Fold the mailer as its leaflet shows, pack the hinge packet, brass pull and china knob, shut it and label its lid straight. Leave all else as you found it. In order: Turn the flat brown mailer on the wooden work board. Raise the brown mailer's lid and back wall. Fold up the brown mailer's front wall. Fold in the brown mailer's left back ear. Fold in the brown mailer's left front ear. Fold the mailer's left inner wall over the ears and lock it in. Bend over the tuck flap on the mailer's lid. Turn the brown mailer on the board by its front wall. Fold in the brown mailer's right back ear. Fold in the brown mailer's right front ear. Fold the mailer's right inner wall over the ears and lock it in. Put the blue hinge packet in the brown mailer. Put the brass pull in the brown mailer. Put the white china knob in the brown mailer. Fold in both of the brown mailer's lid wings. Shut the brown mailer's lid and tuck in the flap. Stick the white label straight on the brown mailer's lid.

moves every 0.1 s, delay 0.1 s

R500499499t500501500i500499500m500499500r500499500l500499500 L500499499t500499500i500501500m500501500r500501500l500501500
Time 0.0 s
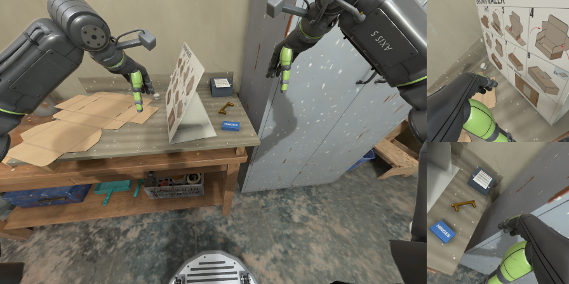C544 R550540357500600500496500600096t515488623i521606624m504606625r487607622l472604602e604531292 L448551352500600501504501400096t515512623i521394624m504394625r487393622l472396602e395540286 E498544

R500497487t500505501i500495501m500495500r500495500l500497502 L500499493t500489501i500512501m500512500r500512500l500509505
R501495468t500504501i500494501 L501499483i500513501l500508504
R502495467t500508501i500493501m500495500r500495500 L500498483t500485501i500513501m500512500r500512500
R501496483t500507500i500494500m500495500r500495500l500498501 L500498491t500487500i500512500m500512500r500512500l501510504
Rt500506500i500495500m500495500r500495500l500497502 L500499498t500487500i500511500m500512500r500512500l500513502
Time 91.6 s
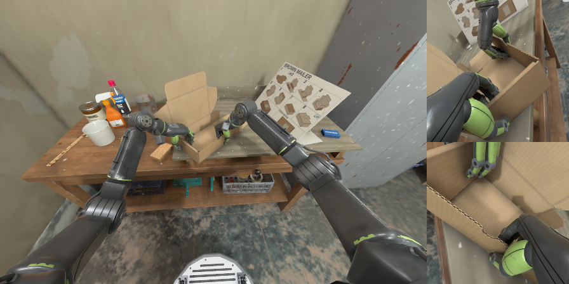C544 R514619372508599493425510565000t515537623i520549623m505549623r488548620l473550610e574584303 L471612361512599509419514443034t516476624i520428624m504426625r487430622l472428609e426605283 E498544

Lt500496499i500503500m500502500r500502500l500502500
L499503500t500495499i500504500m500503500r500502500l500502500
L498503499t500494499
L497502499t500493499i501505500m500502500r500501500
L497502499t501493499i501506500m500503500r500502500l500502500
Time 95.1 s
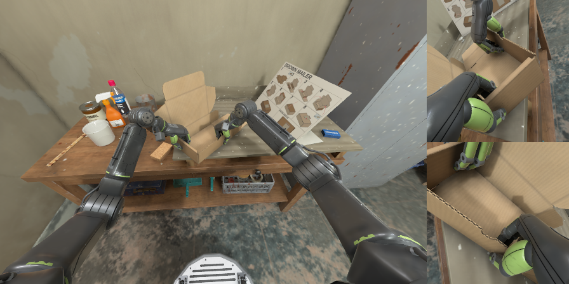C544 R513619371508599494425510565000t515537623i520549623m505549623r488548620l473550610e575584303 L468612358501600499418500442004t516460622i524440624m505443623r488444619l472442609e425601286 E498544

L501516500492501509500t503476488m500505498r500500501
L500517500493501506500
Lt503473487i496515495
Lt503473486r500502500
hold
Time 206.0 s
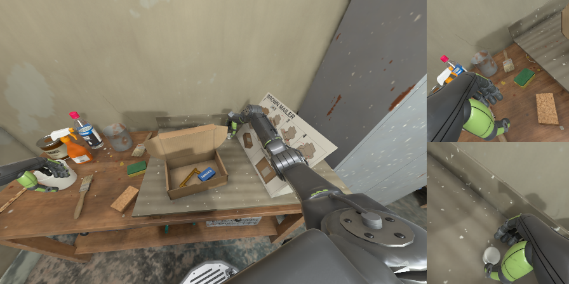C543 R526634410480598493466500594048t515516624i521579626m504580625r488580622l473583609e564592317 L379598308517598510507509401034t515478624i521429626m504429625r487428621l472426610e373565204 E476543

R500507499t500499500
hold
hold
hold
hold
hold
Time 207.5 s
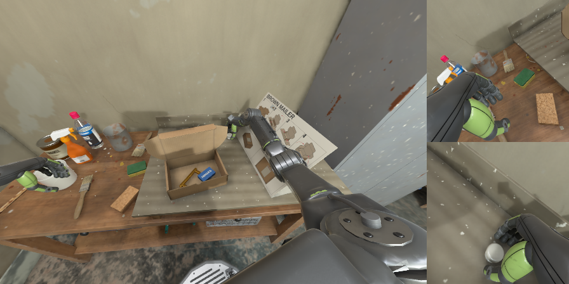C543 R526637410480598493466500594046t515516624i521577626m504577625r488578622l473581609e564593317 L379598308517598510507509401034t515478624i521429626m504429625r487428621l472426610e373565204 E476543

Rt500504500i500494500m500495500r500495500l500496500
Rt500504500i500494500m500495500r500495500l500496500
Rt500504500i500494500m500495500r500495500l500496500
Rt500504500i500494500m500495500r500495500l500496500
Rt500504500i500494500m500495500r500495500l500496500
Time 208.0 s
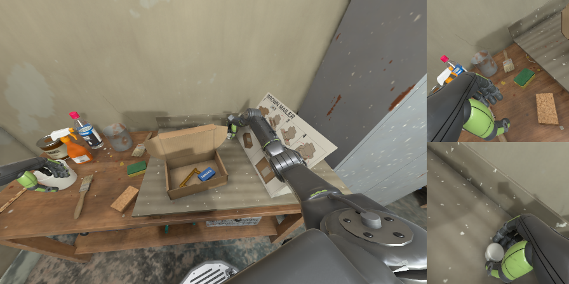C543 R526637410480598493466500594032t515522624i521569626m504569625r488570622l473575609e564593317 L379598308517598510507509401034t515478624i521429626m504429625r487428621l472426610e373565204 E476543

Rt499500500i500499500m500495500r500495500l500496500
Rt500503499i500497499m501500500r500493500l500491500
Rt500509498i500495498m500500499
Rt501515497i500492498m500499499
Rm500497499
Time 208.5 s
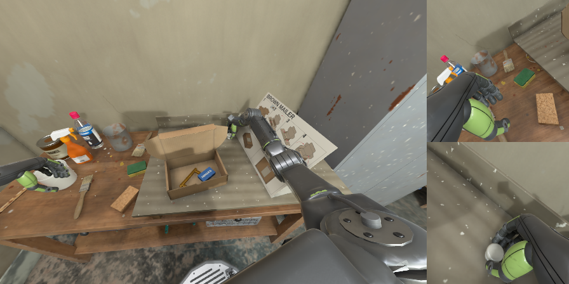C543 R526637410480598493466500594029t515523624i521566625m504568625r488562622l473565609e564593317 L379598308517598510507509401034t515478624i521429626m504429625r487428621l472426610e373565204 E476543

hold
Ri499491498m500496499l500499500
hold
Rt502513497
R500496499
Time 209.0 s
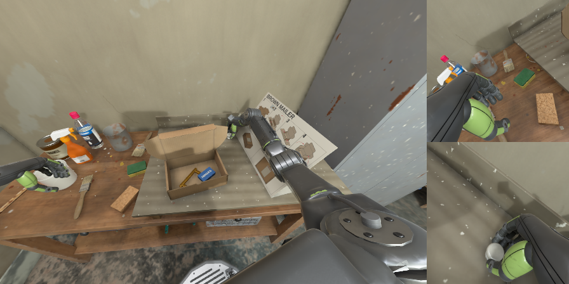C543 R526637410480598493466500594027t515524624i521566626m504567625r488561622l473563609e564593317 L379598308517598510507509401034t515478624i521429626m504429625r487428621l472426610e373565204 E476543

R501491499t502514497
R501480499
R500468498
R493460498
R483458496
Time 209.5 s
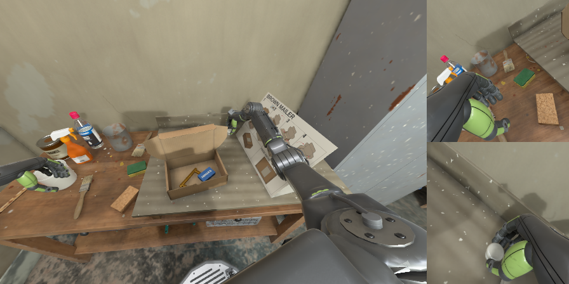C543 R525624410480598493466499594027t516525624i521567626m504567625r488561622l473563609e565590319 L379598308517598510507509401034t515478624i521429626m504429625r487428621l472426610e373565204 E476543

R473459495500501500500
R465461494
R461462494499502500500
R461462494
R462463493500501500500
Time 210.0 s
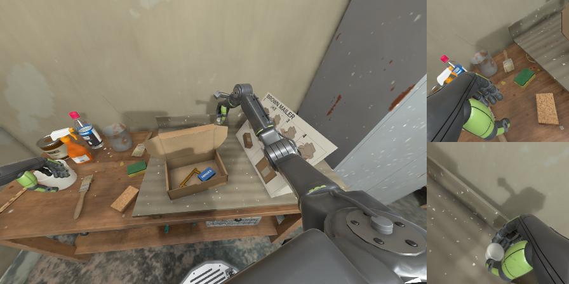C543 R506603407480598493468500595027t516525624i521567626m504567625r488561622l473563609e556583323 L379598308517598510507509401034t515478624i521429626m504429625r487428621l472426610e373565204 E476543

R462463493500501500500
R462462494
R462462494500501500500
R462463493500502500500
R462463493
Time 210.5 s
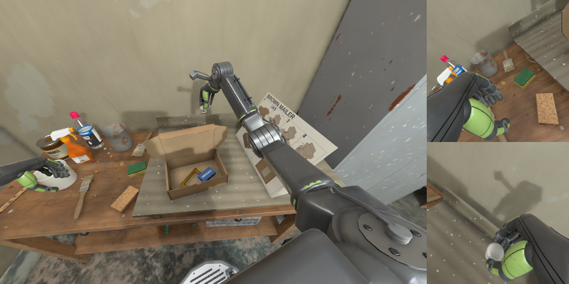C543 R485583404481598493471501596027t516525624i521567626m504567625r488561622l473563609e540570327 L379598308517598510507509401034t515478624i521429626m504429625r487428621l472426610e373565204 E476543

R471471495501501501500
R487485497
hold
hold
hold
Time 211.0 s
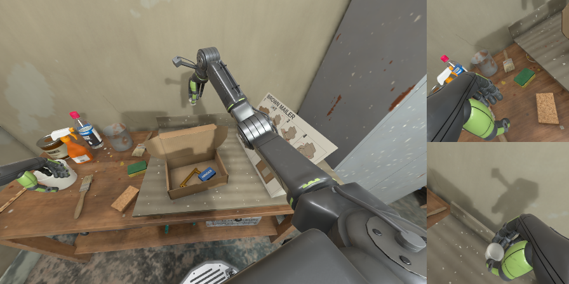C543 R477576403480598494472500596027t516525624i521567626m504567625r488561622l473563609e534564327 L379598308517598510507509401034t515478624i521429626m504429625r487428621l472426610e373565204 E476543

R501499499500500500500
B499500499
B491497493
B477492483
B463488472
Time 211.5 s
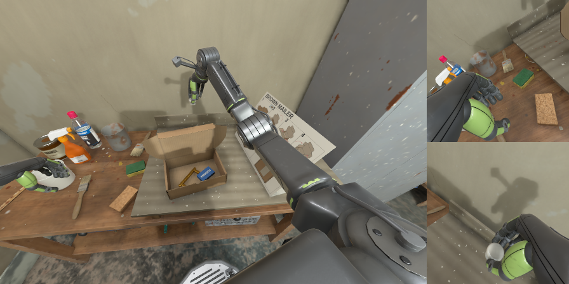C543 R478576402481598494472500596027t516525624i521567626m504567625r488561622l473563609e537563325 L380599307517598509507508401034t515478624i521429626m504429625r487428621l472426610e376564201 E476543

R510495494 B455486466
B455485466
B462487472
B476492482
hold
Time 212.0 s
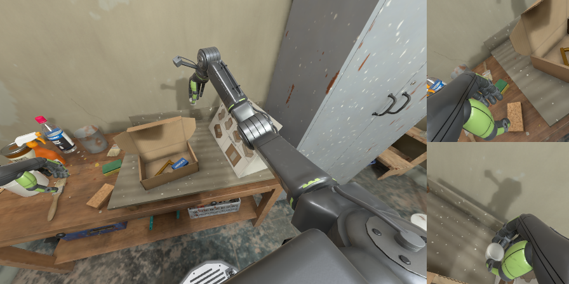C542 R476575404479598495472499596027t516525624i521567626m504567625r488561622l473563609e531564329 L377597309516598510507509401034t515478624i521429626m504429625r487428621l472426610e370565206 E476543

hold
hold
hold
hold
hold
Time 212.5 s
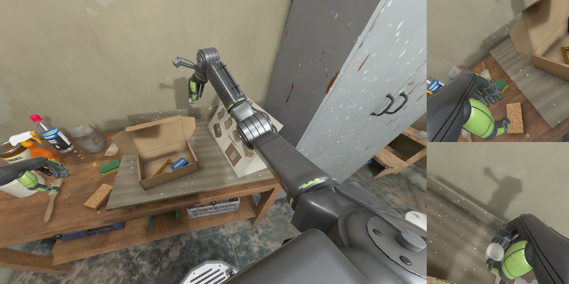C543 R477576402480598494472500596027t516525624i521567626m504567625r488561622l473563609e535564326 L379598308517598510507509401034t515478624i521429626m504429625r487428621l472426610e374565203 E476543

hold
Rt500513497i499490497m500495498
hold
hold
R506500482500504503500
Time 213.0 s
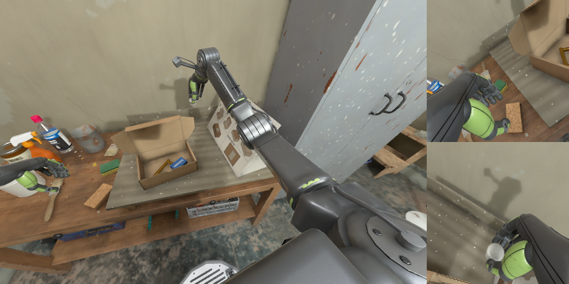C543 R477576403480598494472500596027t515524624i521566626m503567625r488561622l473563609e534563327 L379598308517598510507509401034t515478624i521429626m504429625r487428621l472426610e373565204 E476543

R512501465500507507500
R514505457499509508500
R511509453498509508500
R506516451498509507500
R501521452499508506500
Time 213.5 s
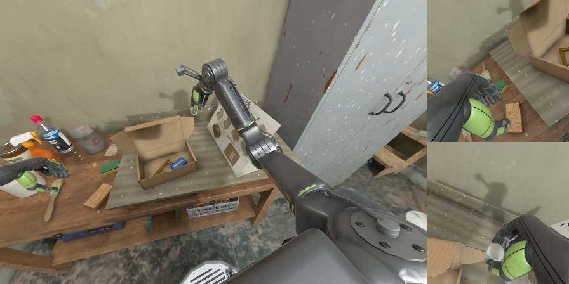C543 R481580381466594498487498599027t515524624i520566626m503567625r488561622l473563609e544587321 L379598308517598510507509401034t515478624i521429626m504429625r487428621l472426610e373565204 E476543

R496525454499506504500
R490528456498504503500
R485529460498503502500
R480529463499502500500
R473528467e490516485
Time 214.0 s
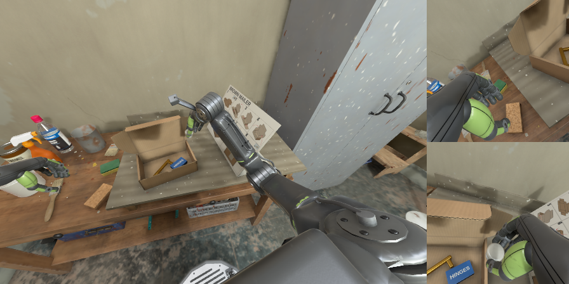C543 R474595359462592500496499600027t515524624i520566626m503567625r488561622l473563609e544604310 L379598308517598510507509401034t515478624i521429626m504429625r487428621l472426610e373565204 E476543

R468526470499499497500e491505494
R464523474499497496500e489496502
R459519478500496496500e485487509
R455516481500496495500e479478514
R454511485500496494500e471475512
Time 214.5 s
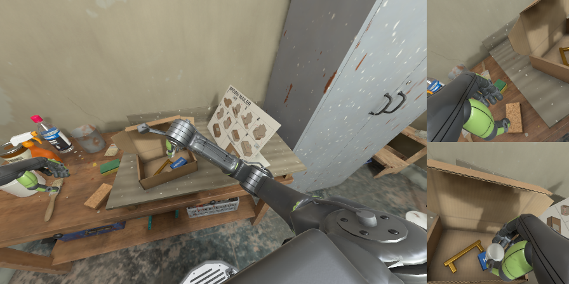C543 R452608345469595498491499600027t515524624i520566626m503567625r488561622l473563609e537600312 L379598308517598510507509401034t515478624i521429626m504429625r487428621l472426610e373565204 E476543

R452507488500495493500e460477504
R451503490501494493500
R460500492501495495500
R481499496500497498500
R498499499500499500500
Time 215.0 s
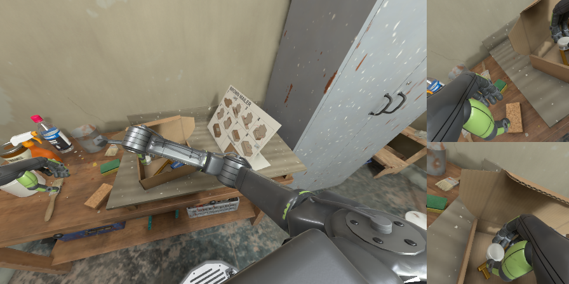C543 R432610340480598496483500598027t515524624i520566626m503567625r488561622l473563609e519591311 L379598308517598510507509401034t515478624i521429626m504429625r487428621l472426610e374565204 E476543

hold
hold
R501498500
R500500500
R499509505
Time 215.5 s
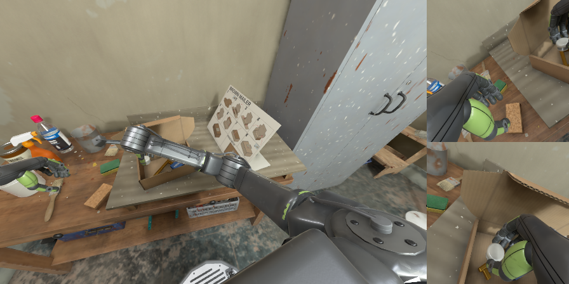C543 R431610341480598496483500598027t515524624i520566626m503567625r488561622l473563609e518591311 L379598308517598510507509401034t515478624i521429626m504429625r487428621l472426610e373565204 E476543

R499520510
R498527513
R496529514e500500500
R495530513e499496503
R496529512e498495502
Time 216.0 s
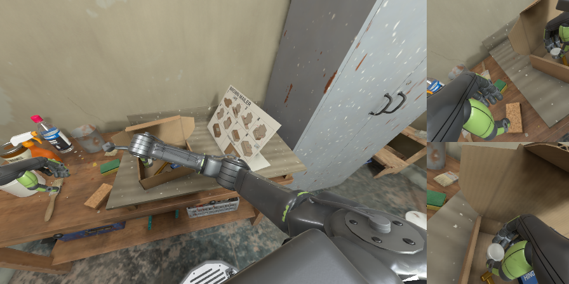C543 R429625347480598496482500598027t515524624i520566626m503567625r488561622l473563609e519592311 L379598308517598510507509401034t515478624i521429626m504429625r487428621l472426610e373565204 E476543

R498523508e498496501
R500516503e499498501
R502513500e499501499
R502511499
R502507499
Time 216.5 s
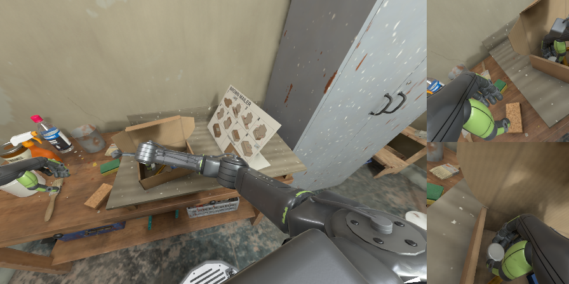C543 R428635350480598496483500598027t515524624i520566626m503567625r488561622l473563609e519592311 L379598308517598510507509401034t515478624i521429626m504429625r487428621l472426610e373565204 E476543

hold
hold
R501499500500500500500
hold
hold
hold
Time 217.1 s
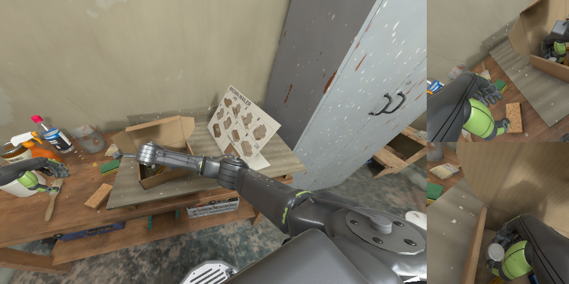C543 R428635350479598496482500598027t515524624i520566625m503567625r488561622l473563609e519592311 L379598308517598510507509401034t515478624i521429626m504429625r487428621l472426610e373565204 E476543

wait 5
Rt501507499i500495499m500498500
Rt499500500i500499500m500499500
Rt500498500i500502500m500502500r500502500l500502500
R501499500t500496500i500504500m500504500r500505500l500505500
Rt500492500i500511500m500510500r500513500l500512500
Rm500508500l500512500
R501498499t500496500i500506500r500511500l500511500
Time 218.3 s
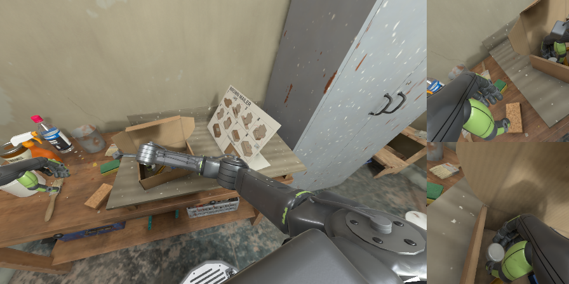C543 R428636350479598496483500598041t515518625i521574626m503574625r488570622l473571610e519592310 L379598308517598510507509401034t515478624i521429626m504429625r487428621l472426610e373565204 E476543

Rt501500500m501501500
Rt500501500
Rt500501500
hold
Rl499500500
hold
Ri500499500
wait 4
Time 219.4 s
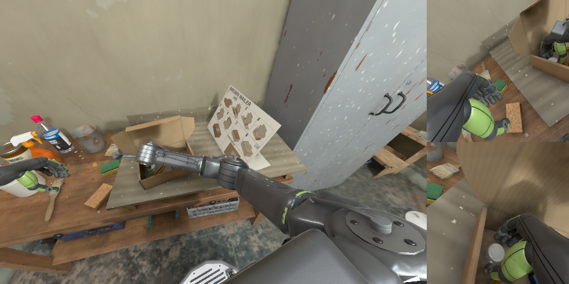C543 R428635350479598496482500598045t515516625i521577626m504576625r488577622l472579609e519592311 L379598308517598510507509401034t515478624i521429626m504429625r487428621l472426610e373565204 E476543

R502499500
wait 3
Le501505502
Le502512503
Le504519505
R502498499 Le505521506
Le506522507
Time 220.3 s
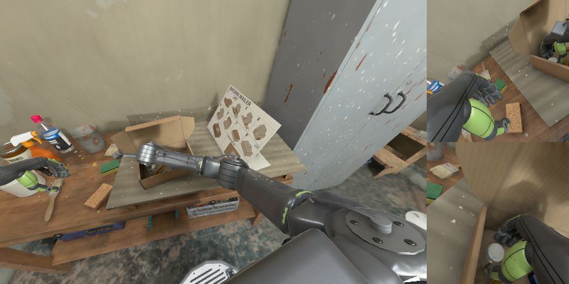C543 R428635350479598496483500598045t515516625i521577626m504576625r488577622l472579609e519592311 L379598308517598510507509401034t515478624i521429626m504429625r487428621l472426610e375572206 E476543

Le507523509
Le508524510
Le509524512
Le511525514
Le513526516
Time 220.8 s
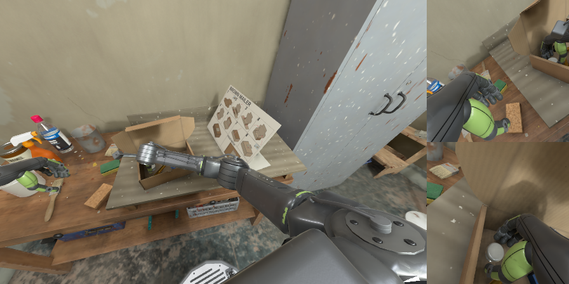C543 R428635350479598496483500598045t515516625i521577626m504576625r488577622l472579609e519592311 L379598308517598510507509401034t515478624i521429626m504429625r487428621l472426610e379584211 E476543

Le515525518
Le513520516
hold
hold
hold
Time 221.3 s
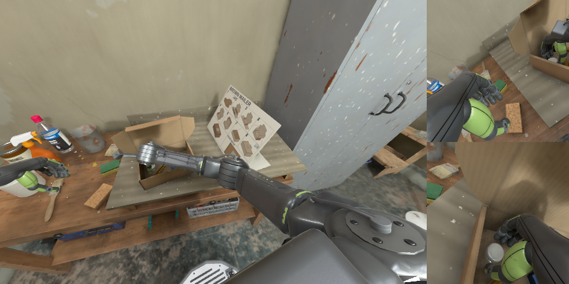C543 R428635350479598496483500598045t515516625i521577626m504576625r488577622l472579609e519592310 L379598308517598510507509401034t515478624i521429626m504429625r487428621l472426610e384593216 E476543

hold
hold
R502490499
R502479498
R505468492
R508461485t500505500i500495500m500495500r500495500l500496500
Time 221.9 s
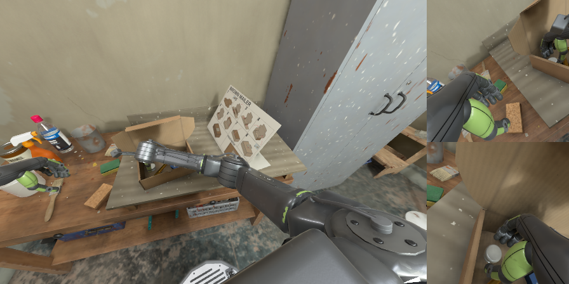C543 R428630349479598496483500598045t515516625i521577626m504577625r488577622l472579609e520591312 L379598308517598510507509401034t515478624i521429626m504429625r487428621l472426610e384592216 E476543

R513457480
R519458479498500500500t500502500i500498500m499500500r500495500l500495500e509490510
R531467481496500500500t500506499i500496499m500499500r500498500
R542477485494499501500t500500499i500499500l500499500
R548482491493498501500t500505499i500496499e541496515
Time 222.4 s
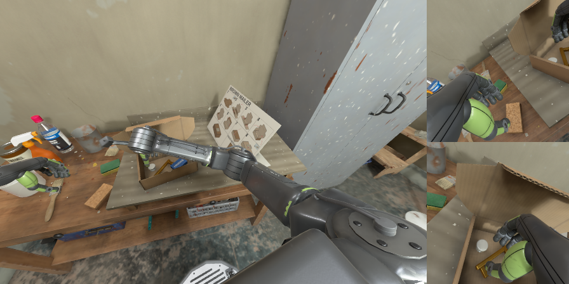C543 R439610339478597493482503598035t515522624i521571625m504573625r488572622l472574609e530589317 L379598308517598510507509401034t515478624i521429626m504429625r487428621l472426610e384593216 E476543

R550481497493498502500t500499500i500501500m500499500e544490516
R549478503493498502500e543492511
R546475509493497503500
R541473517493497504500
R538472524494496505500
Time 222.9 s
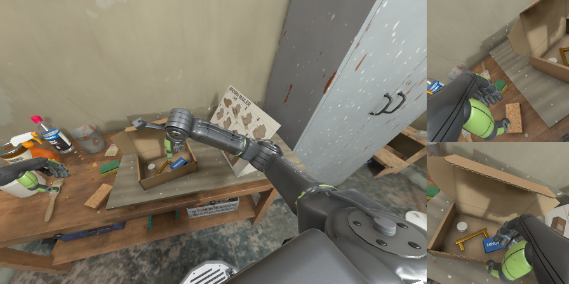C543 R464598340474595481478514597034t515522624i521571625m504572625r488572622l472574609e552585323 L379598308517598510507509401034t515478624i521429626m504429625r487428621l472426610e384593216 E476543

R534472530496495505500
R530473535496495506500 L502498503500500499500
R526475539497495507500 L507494520499498494500
R522478542498494508500 L512490540499496489500
R518483547499492509500 L513487550499496486500
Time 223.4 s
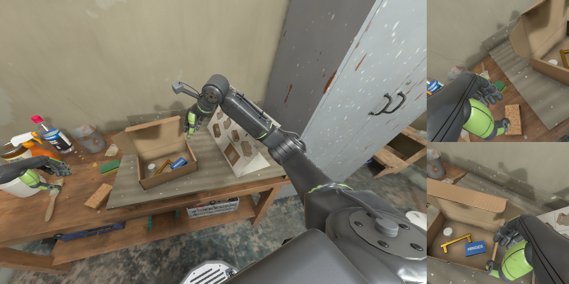C543 R479584359466589471467518593034t515522624i521571625m504572625r488572622l472574609e564579325 L380597315523597510509508401034t515478624i521429626m504429625r487428621l472426610e385592226 E476543

R515489549500491509500 L512487551499496486500
R510497548502490510500 L512488549499496486500
R505506547503489511500 L514489548500495485500
R501519542504488511500 L518491545500495484500
R498526535505488510500 L522494540500495485500
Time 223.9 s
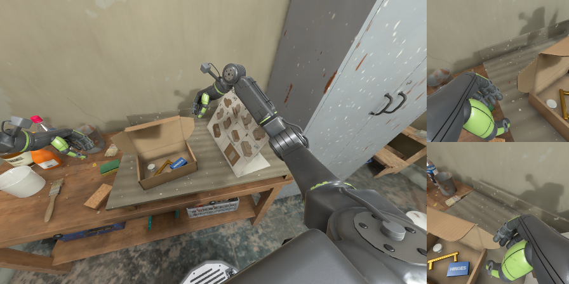C543 R484583385456582464447509584034t515522624i521571625m504572625r488572622l472574609e558574326 L389591342549587510518501402034t515478624i521429626m504429625r487428621l472426610e393582251 E476543

R498520520504492506500 L516497525501497490500
R499507505
R499500497501500500500 L500498498
hold
R500499498
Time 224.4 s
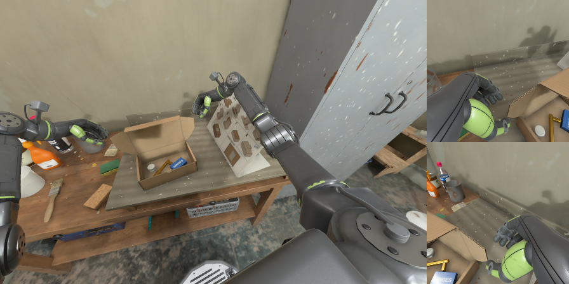C543 R483589392453580462439501579034t515522624i521571625m504572625r488572622l472574609e554574326 L394589351559580512521499402034t515478624i521429626m504429625r487428621l472426610e397581256 E476543

hold
R497502497500501500500t500509500i500495500m500495500r500495500l500495500 L505500501500499500500t500495500i500506500m500505500r500505500l501505500
R490507492501503501500 L513501503501499500500
R487510490502503501500t500504500i500495500m500495500r500495500l500495500 L517504504502499501500i500506500m500505500r500505500
R487509491501502500500t500503500i500495500m500495500r500495500l500495500 L516506505t500496500i500504500m500505500r500505500l500505500
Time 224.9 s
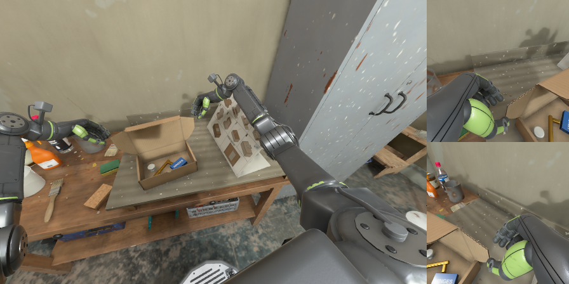C543 R480592390452580464441500581023t515529624i521567625m504567625r488568622l472570610e554578325 L397590352558580513522500402025t515474624i521434626m504433625r487433621l473430610e398583256 E476543

R487508492t500498500i501500500m499500500r500496500 L514508505t500496500i500503500m500504500
R488509493t501507498i500496499m500499499l500497500 L512508505
R489508494t500502500i500498500m500498500 L511508504t500496499i500504499
R488508494t501508498i500495499m500497499 L512508504t500499500i500501500
R491507495t501516494i500491497m500495498 L510506503t500496499i500502499m500501499
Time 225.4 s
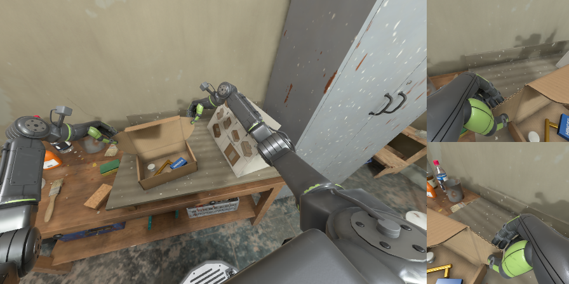C543 R474597387451580465442500581015t516533623i521563625m504564625r488563622l472565610e552581324 L404595355558581514522501403016t515469624i521439625m504437625r488437621l473435610e401587257 E476543

R496503497t499498501i500500501m500499500 Lt500492498i500504499m500503499
Rt500501500i500499500m500499500r500495500l500495500 L501500499t500501500i500498500m500500501
Rt501505499i500497499m500499500 Lm500499501
Rt502519493i499489496m500494499r500495500l500495500 Lt500501502i500502501m500504501r500505500l500506500
Rt499496502i500501501m500499501r500496500l500496500 Li500504500
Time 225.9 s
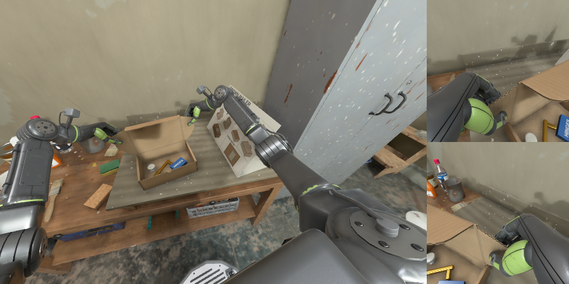C543 R472599387451580465442500581003t516541621i521557624m504561624r488559622l472561610e551582323 L406597356558580514522501403015t515468624i521438625m504438626r488437621l473435610e402587257 E476543

Rt499489504i500505502m500498502r500495500l500494500 Li500505500m500506500r500505500l500506500
Rt499489503m500498501r500495500l500494500 Lt500495500i500506500m500506500r500505500l500506500
Rm500496500r500495500 Lt499494500m500506500r500505500l500506500
Rm500495500 Li500506500m500505500r500505500l500505499
Rm500495500 Li500502499m500501499r500506500l500504499
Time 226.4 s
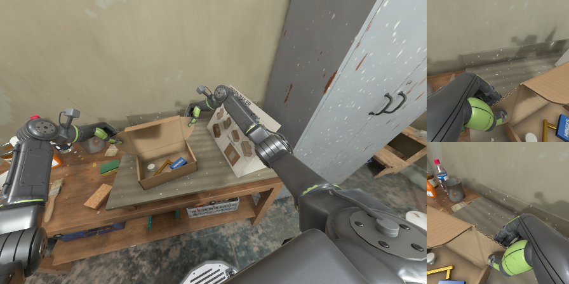C543 R472599387451580465442500581012t515532624i521562626m504556625r488552622l472554610e551582323 L406597356558580514522501403001t515462625i521445626m504447626r487445622l472445610e402587257 E476543

Rm500495500 Lt501487495i499508497m500503498r500507500l500505500
Rt501514497i500493498m500498499r500501500l500501500 Lt503474488i499514493m501506496
Rt503526491i499486496m501496497 Lt505466482i499520491m501510495
Rt504534484i499481493m501493495 Lr501506497
Rt504526486i499487494m501490494 Lt504468483i499520491m500510495
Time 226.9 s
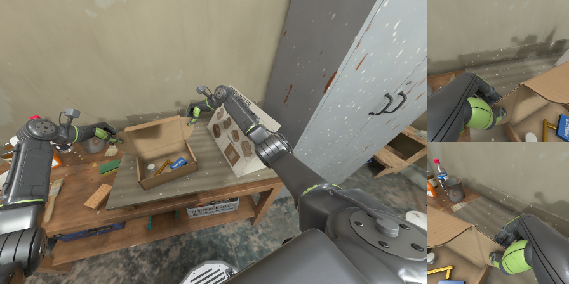C543 R472599387451580465442500581000t515541623i520556624m504553625r488552622l472554610e551582323 L406597356558580514522501403000t516459624i519446626m505448625r487451622l472451610e402587257 E476543

Rt503526487i500485494m501488494r500499500l500498500 Li501521490
Ri500485493r500498500
Rm500488494
L501498498
Ri498486494r501496498
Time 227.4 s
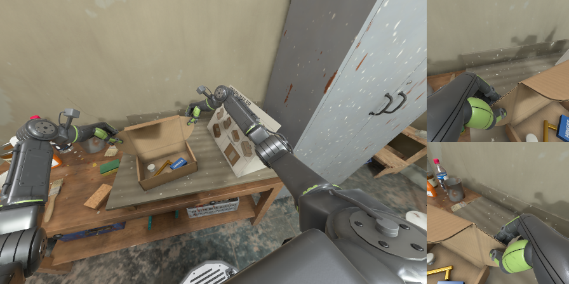C543 R472599387451580466442500581000t516542622i522555624m506553625r487551622l472552610e551582323 L406597356558580514522501403000t516460624i521447626m503449625r487453621l472451609e402587257 E476543

hold
R500498498
R499498497 L501498498
L501497498
hold
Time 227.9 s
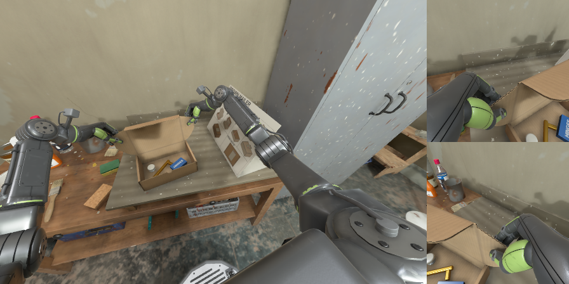C543 R471599386451580466442500581000t516542622i522555624m505552625r488550622l472552610e551582323 L406596356558580514522501403000t516460624i521447626m503449625r487453621l472451609e402587257 E476543

hold
R501499495499508500500 L503498496499492499500
R502499492498515500500 L505498494498484498500
R502499490497518500500 L506499492498482498500
R501499490497518500500 L507498493498482498500t503467482m502508496
R500499491497518500500r500496498 L507499494498482498500
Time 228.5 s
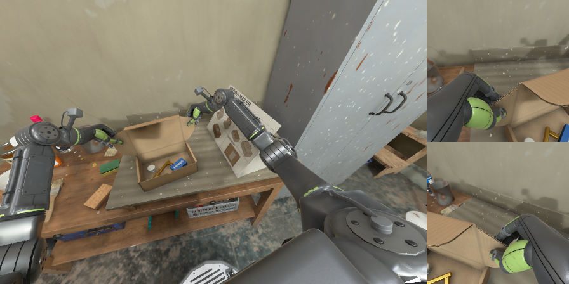C543 R472598385445580474460502592000t516541622i522554624m505552625r488551622l472552610e557588320 L407596354555580524543498410000t516460624i521447626m503449625r487452621l472451609e402594251 E476543

R499499491497518501500 L507499494498482498500
R498500490497518501500 L508499495499482497500
R498500490497518501500 L509499495499481497500
R497499490497519501500 L509498495499481497500
R496500490497519502500 L509498496499482497500
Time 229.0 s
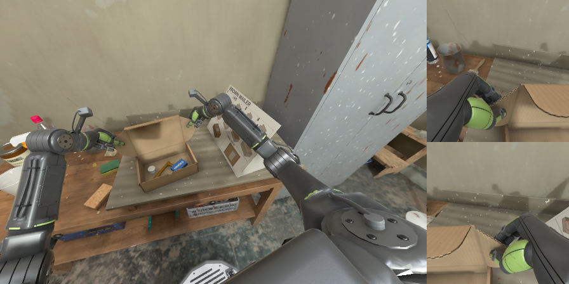C543 R473598382439579491493506600000t516541623i522554624m505552625r487550621l472552610e559593318 L409596352547579540571493430000t515460624i521447626m505449625r487452621l472451609e405600249 E476543

R496500490497518502500 L510499497500482496500
R496500490496518502500 L510499498500482496500
R495500491497518503500 L510499498500482496500
R495501492497518503500 L510499498500482496500
R495501492497518503500 L510499498501482497500
